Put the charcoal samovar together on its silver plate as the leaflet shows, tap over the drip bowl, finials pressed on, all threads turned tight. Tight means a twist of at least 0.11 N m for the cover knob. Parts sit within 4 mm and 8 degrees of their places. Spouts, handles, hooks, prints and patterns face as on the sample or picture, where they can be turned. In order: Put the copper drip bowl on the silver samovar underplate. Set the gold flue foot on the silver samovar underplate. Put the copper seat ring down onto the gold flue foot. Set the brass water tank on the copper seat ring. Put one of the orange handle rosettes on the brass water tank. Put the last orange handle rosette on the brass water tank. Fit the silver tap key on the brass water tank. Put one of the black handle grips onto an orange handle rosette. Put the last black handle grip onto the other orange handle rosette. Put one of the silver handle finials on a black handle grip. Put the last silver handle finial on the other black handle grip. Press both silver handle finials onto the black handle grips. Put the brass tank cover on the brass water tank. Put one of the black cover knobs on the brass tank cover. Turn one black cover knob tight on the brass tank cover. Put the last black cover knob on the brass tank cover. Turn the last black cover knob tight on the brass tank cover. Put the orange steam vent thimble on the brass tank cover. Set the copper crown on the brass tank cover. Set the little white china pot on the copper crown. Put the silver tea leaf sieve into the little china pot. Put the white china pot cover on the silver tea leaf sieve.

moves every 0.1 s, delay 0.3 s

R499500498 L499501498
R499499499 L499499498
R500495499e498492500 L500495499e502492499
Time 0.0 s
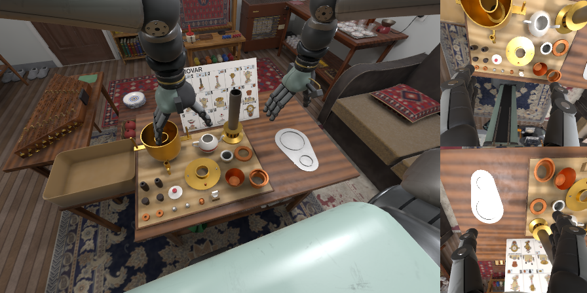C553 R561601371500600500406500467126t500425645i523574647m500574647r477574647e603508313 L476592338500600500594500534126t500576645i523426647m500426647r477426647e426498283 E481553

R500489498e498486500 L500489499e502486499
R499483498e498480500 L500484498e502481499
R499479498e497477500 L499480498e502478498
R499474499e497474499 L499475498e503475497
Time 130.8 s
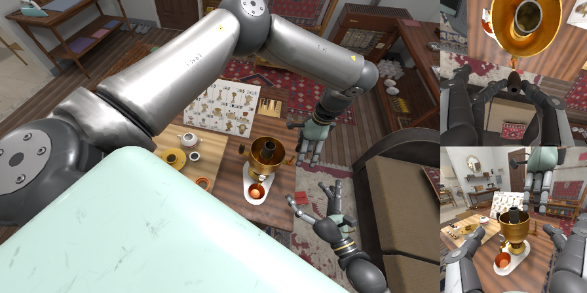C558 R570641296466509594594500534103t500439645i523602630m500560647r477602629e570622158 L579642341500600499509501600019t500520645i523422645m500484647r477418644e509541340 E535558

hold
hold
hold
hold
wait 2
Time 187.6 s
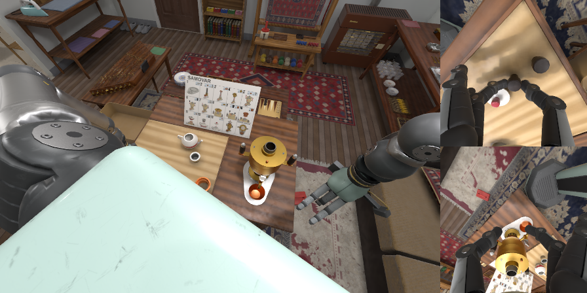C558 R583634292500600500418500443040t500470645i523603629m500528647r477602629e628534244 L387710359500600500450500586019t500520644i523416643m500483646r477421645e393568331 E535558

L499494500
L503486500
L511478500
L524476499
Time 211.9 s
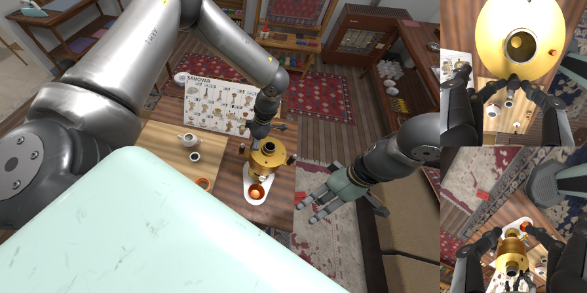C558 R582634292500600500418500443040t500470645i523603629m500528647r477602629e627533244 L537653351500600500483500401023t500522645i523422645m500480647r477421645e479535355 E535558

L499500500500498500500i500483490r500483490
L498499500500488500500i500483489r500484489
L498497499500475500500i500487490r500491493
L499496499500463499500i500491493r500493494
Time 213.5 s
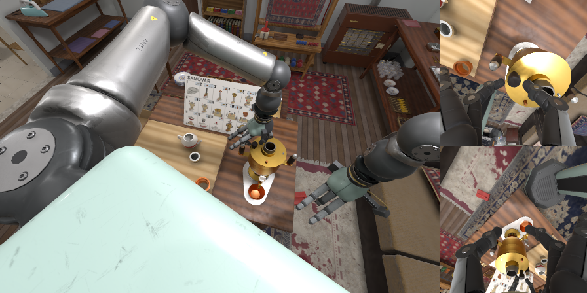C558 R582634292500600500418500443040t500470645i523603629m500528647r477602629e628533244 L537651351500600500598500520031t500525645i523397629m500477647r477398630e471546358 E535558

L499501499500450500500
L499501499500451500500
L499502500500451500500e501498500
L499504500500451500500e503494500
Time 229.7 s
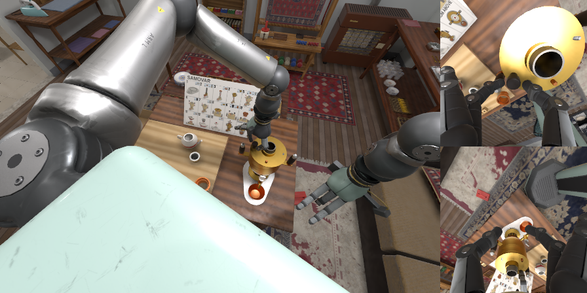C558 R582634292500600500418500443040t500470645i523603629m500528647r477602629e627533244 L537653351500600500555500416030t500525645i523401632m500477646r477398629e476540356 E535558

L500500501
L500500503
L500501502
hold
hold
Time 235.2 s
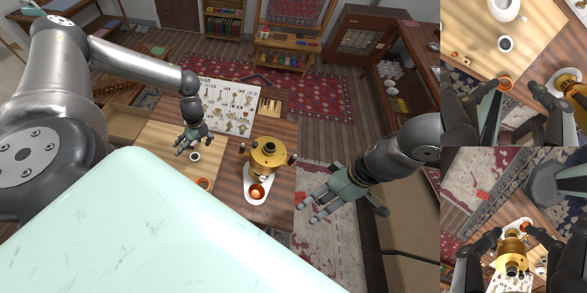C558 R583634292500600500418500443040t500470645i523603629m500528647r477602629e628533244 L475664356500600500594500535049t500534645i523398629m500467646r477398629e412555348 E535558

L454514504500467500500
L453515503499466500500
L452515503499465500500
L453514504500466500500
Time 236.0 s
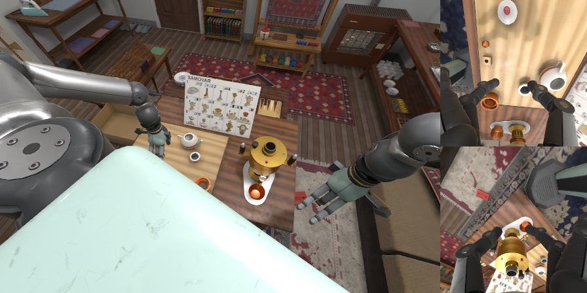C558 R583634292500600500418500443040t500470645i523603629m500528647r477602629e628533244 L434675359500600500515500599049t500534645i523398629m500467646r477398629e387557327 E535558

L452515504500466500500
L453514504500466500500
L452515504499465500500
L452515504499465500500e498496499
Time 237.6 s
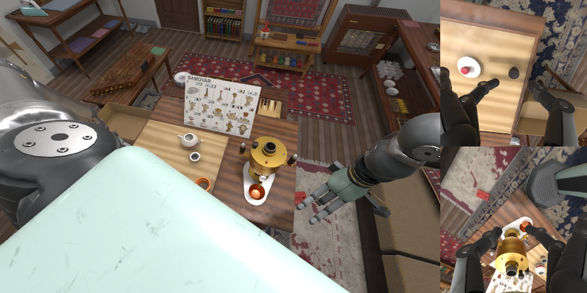C558 R583634292500600500418500443040t500470645i523603629m500528647r477602629e628534244 L374698363500600500402500517049t500534645i523398629m500467646r477398629e388561327 E535558

hold
hold
L500503501
L500504501
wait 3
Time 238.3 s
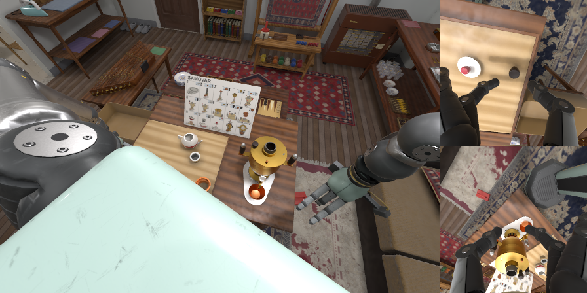C558 R583634292500600500418500443040t500470645i523603629m500528647r477602629e629534244 L374698363500600500402500518049t500534645i523398629m500467646r477398629e388561327 E535558

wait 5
L499507501t500497500m500503500
L499514501t500493500m500506500
L499521501t500490500m500509500
L499525501t500489500m500511500
L499521501t500489500m500511500e505513502
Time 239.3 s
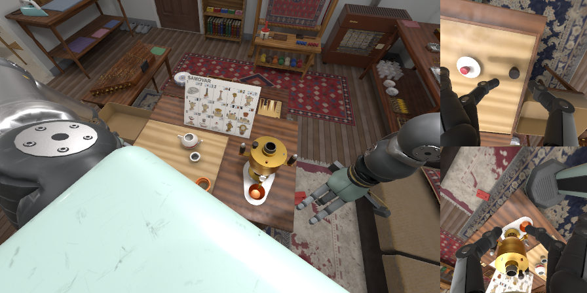C558 R583634292500600500418500443040t500470645i523603629m500528647r477602629e629534244 L374699363500600500402500517049t500534645i523398629m500467646r477398629e389562328 E535558

L499514500t500489500m500511500
Lt500497500m500502500
L500504501t500496499i500502502m500506498r500501501
Lt500492497i500504504m500514495r500504503
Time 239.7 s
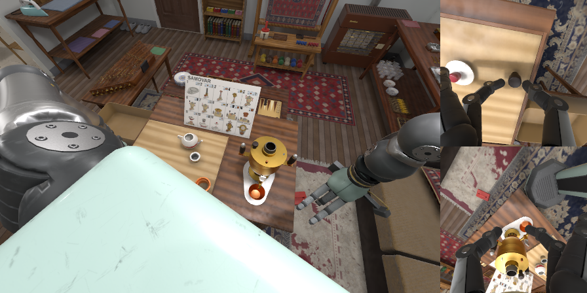C558 R583634292500600500418500443040t500470645i523603629m500528647r477602629e628534243 L375708363500600500402500517026t500523645i523398629m500479646r477398629e394570331 E535558

Lt500488495i500506505m500519492r500507506
Li500506505m500518493r500506505
Lt500488496i500506505m500519493r500506505
Li500506505r500507505
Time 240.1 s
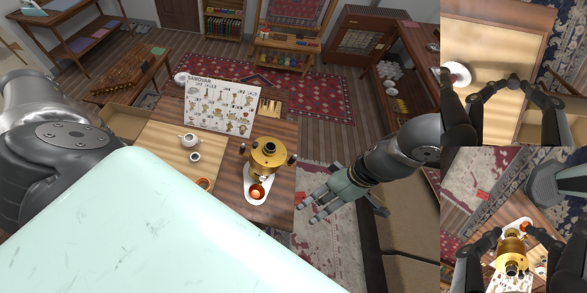C558 R583634292500600500418500443040t500470645i523603629m500528647r477602629e629534244 L374710363500600500402500517020t500519645i523399630m500482646r477399631e394571332 E535558

Li500507505r500506504
L498502501
Lr500504503
Li500504502r500505503
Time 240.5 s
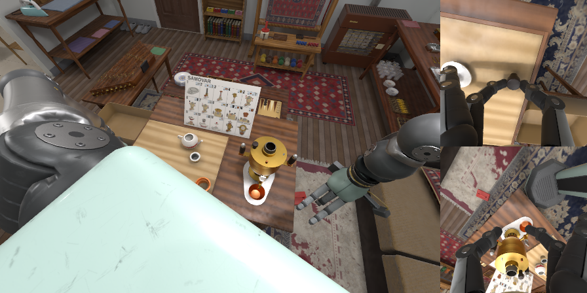C558 R583634292500600500418500443040t500470645i523603629m500528647r477602629e629534244 L374710363500600500402500517018t500519644i523406636m500483646r477407637e394571332 E535558

hold
Lt500488495i500505503r500501500
Li500505503r500501500
L499499501r500502501
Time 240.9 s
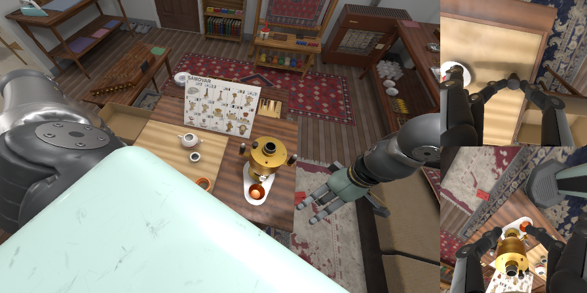C558 R583634292500600500418500443040t500470645i523603629m500528647r477602629e629534244 L374710363500600500402500517018t500519645i523412640m500483646r477412641e394571332 E535558

L499494501i500502501r500504502
L503487500500499500500
L511479499500498500500
L523477497500496500500i500501500r500503501
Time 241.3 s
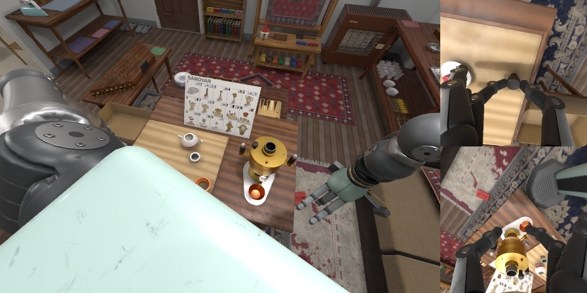C558 R583634292500600500418500443040t500470645i523603629m500528647r477602629e629534244 L374709363500600500402500517018t500519644i523418644m500482646r477416642e394571331 E535558

L538480496500492499500
L550481495500489499500
L556481495499488500500i500502501r500502501
L557481494499488500500
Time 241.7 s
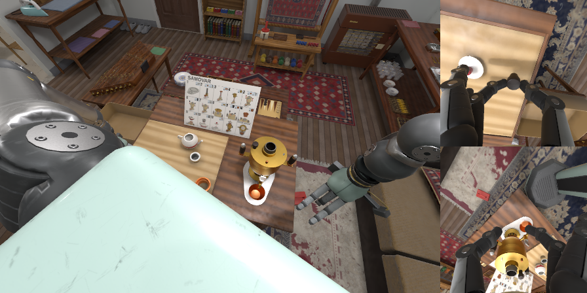C558 R583634292500600500418500443040t500470645i523603629m500528647r477602629e629534244 L379700363500600500401500514018t500519644i523419644m500482646r477419644e389562328 E535558

L558480494500488500500
L556481493500488500500
L559480494499488499500
L557481494499488500500
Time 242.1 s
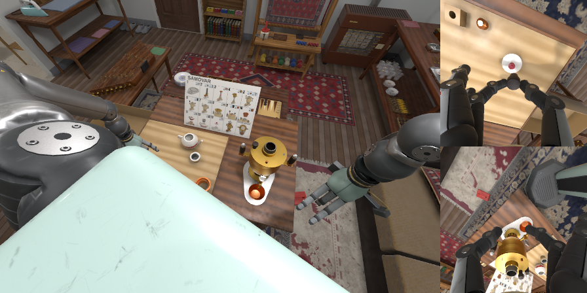C558 R583634292500600500418500443040t500470645i523603629m500528647r477602629e628534244 L403691360500600500400500497018t500519644i523421645m500482646r477422645e385557324 E535558

L557481494499488500500
L557481493499488500500
L557480494499488500500
L557480494499488500500
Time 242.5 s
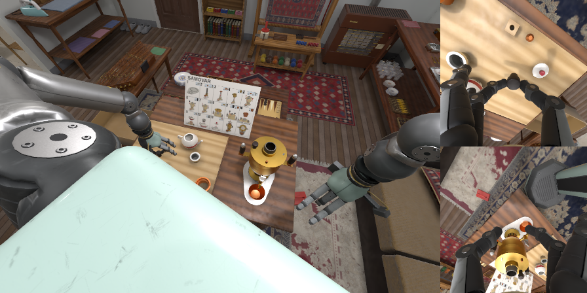C558 R583634292500600500418500443040t500470645i523603629m500528647r477602629e628534244 L429682358500600501402500478018t500519644i523421645m500482646r477423645e387557327 E535558

L556481494500488500500
L558481493500488500500e533505528
L556480493499487500500e539502529
L556480494499487500500e544501528
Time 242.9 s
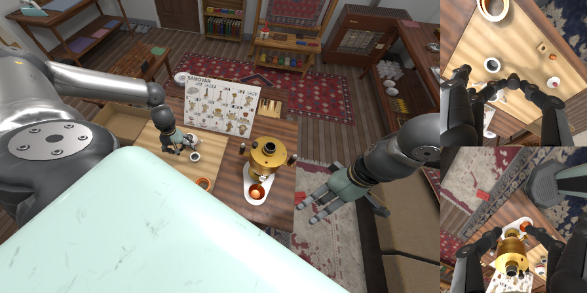C558 R583634292500600500418500443040t500470645i523603629m500528647r477602629e628534244 L454672355500600500408500461018t500519644i523421645m500482646r477423645e395561335 E535558

L557480494500488500500e549499527
L556480493500488500500e554488526
L555481493499488500500e559475524
L557479494499488500500e563467520
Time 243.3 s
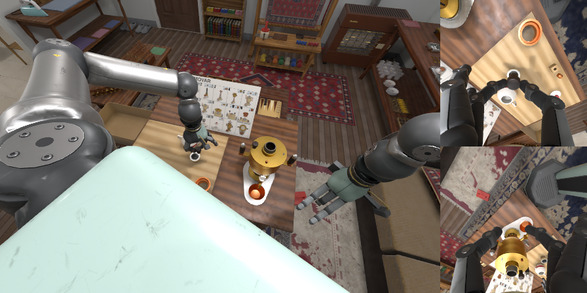C558 R583634292500600500418500443040t500470645i523603629m500528647r477602629e628534244 L480663352500600500417500444018t500519644i523421645m500482646r477423645e413564348 E535558

L556479494500488500500e560471513
L556479494500487500500e560472506
L555481494500488500500e558478501
L556480494500488499500e556476496
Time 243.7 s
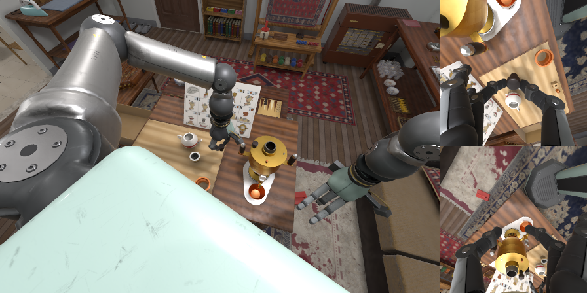C558 R583633292500600500418500443040t500470645i523603629m500528647r477602629e628533243 L505652349500600500428500431018t500519644i523421645m500482646r477423645e438555358 E535558

L557479493500488499500e555477492
L555479494500488499500e553484488
L556480494501488499500e549495487
L553485495501489499500e545514487
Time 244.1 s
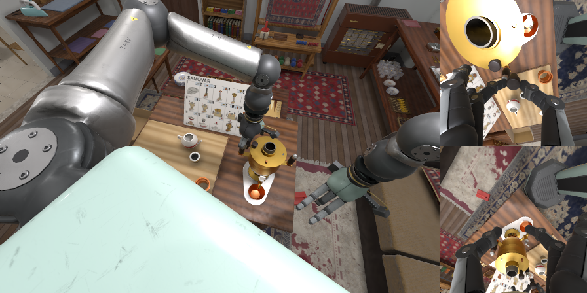C558 R582634292500600500418500443040t500470645i523603629m500528647r477602629e628533244 L531644346500600500443500418018t500519644i523421645m500482646r477423645e464546359 E535558

L543496495500491500500e540523486
L533508497500493500500e534520486
L521521498500495499500
L511526498
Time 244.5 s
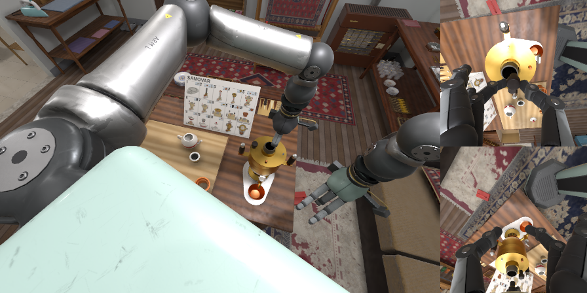C558 R582634292500600500418500443040t500470645i523603629m500528647r477602629e627533244 L556635344500600501458500409018t500519644i523421645m500482646r477423645e485546354 E535558

L503522499e508503496
L500512500e505495498
Le502496499
L498501500
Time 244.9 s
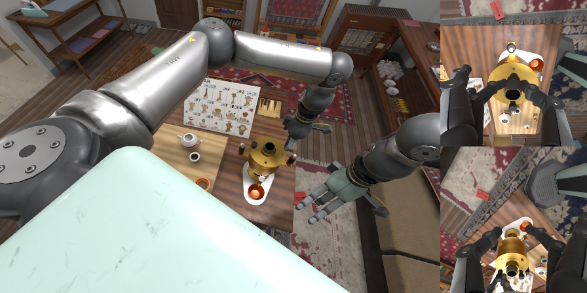C558 R582634292500600500418500443040t500470645i523603629m500528647r477602629e627534244 L566643342500600500465500406018t500519644i523421645m500482646r477423645e495555350 E535558

hold
L498501500
L498501500500499500500
hold
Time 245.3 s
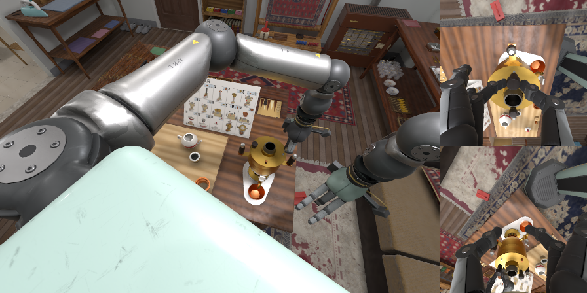C558 R582634292500600500418500443040t500470645i523603629m500528647r477602629e627533244 L567645342500600500465500406018t500519644i523421645m500482646r477423645e496555349 E535558

hold
hold
hold
hold
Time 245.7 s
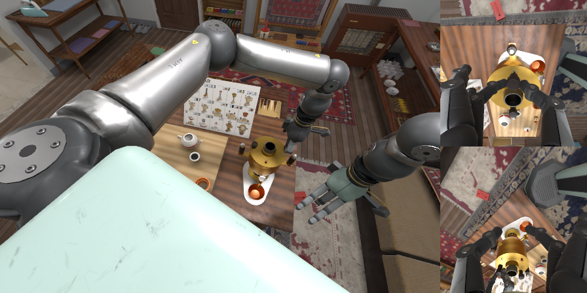C558 R582634292500600500418500443040t500470645i523603629m500528647r477602629e627533244 L567645342500600500466500406018t500519644i523421645m500482646r477423645e496555349 E535558

hold
hold
L499500499
L499499499
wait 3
L498507499
L497513499
L497516499
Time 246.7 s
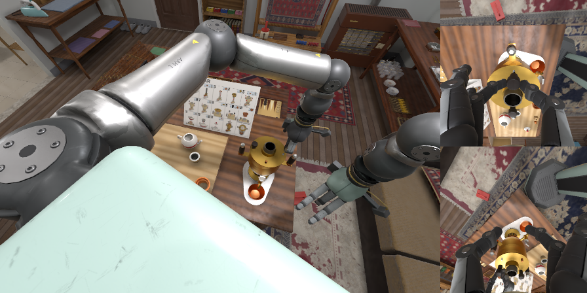C558 R582634292500600500418500443040t500470645i523603629m500528647r477602629e627533244 L567645342500600500466500406018t500519644i523421645m500482646r477423645e496555349 E535558

L498515500e503497498
L498513500e505495498
L499508500e505499499
L498505500
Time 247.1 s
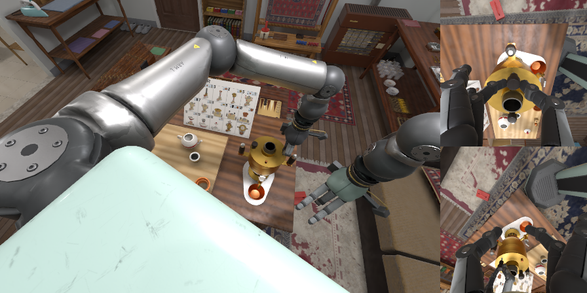C558 R582634292500600500418500443040t500470645i523603629m500528647r477602629e627533244 L566650342500600500466500406018t500519644i523421645m500482646r477423645e496558349 E535558

L498502500500502500500
L498502500500513500500
L499501500500526500500
L499501501500538500500
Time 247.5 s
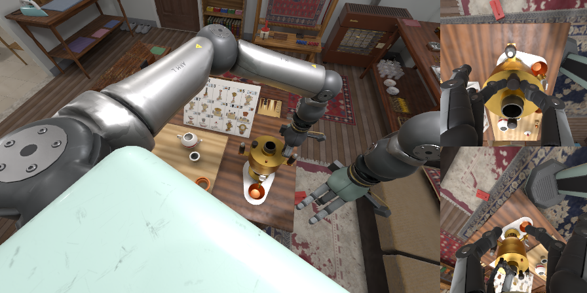C558 R582633292500600500418500443040t500470645i523603629m500528647r477602629e627533244 L566652342500600500466500406018t500519644i523421645m500483646r477423645e497557349 E535558

L499502501500546500500
L499501501500549500500e506483498
L499501501500549500500
L499502501500550500500
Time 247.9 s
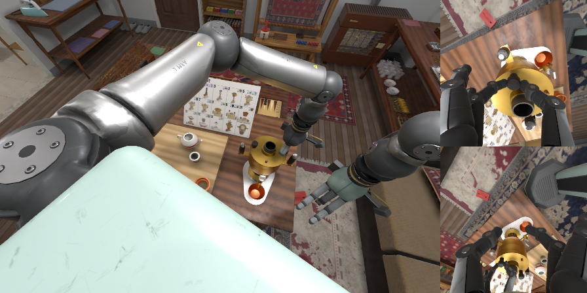C558 R582633292500600500418500443040t500470645i523603629m500528647r477602629e627533244 L567652342500600500428500430018t500519644i523421645m500483646r477423645e498555349 E535558

L499501501500550500500
L499501501500550500500
L500501501500549500500
L499501500500550500500
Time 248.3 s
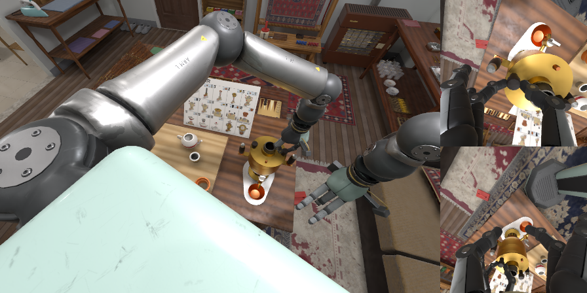C558 R582634292500600500418500443040t500470645i523603629m500528647r477602629e627533244 L567653342500600500400500498018t500519644i523421645m500483646r477423645e499551348 E535558

L499501500501550500500e508481493
L499501500500549500500
L499501500500549500500
L498501500500551500500
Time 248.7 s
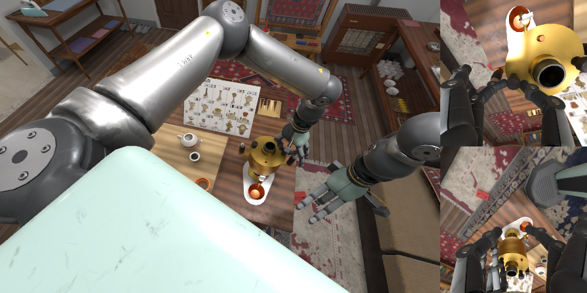C558 R582634292500600500418500443040t500470645i523603629m500528647r477602629e627533244 L567653343500600500426500567018t500519644i523421645m500483646r477423645e501546346 E535558

L498501500500550500500e504491496
L498501500500550500500e501497499
L498501499500550500500e499496500
L498500500501549500500e500495499
